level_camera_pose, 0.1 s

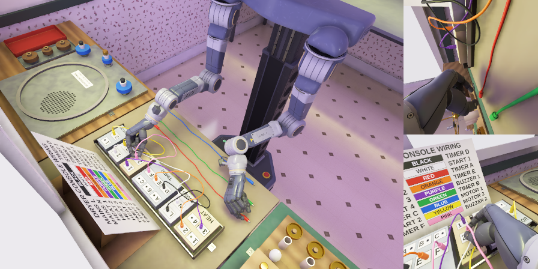R -194 846 572, 3 71 -70, -100 1 -3, 0, tips 16 36 124, 16 57 125, 7 45 63, -11 43 56, -22 42 51. L 209 886 366, 58 57 -58, 69 3 72, 10, tips 15 -29 124, 15 -65 125, 7 -43 74, -10 -40 66, -21 -39 59. Base. Camera 920, 5 78 63, 100 -7 0
R451711393503571430400501497000t500500500i500500500m500500500r500500500l500500500 L552722341558557442569503572010t500500500i500500500m500500500r500500500l500500500 B500500500

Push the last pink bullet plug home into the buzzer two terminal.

R451713393503571430400501497000t501515495i503485494l501499500 Lr500500499
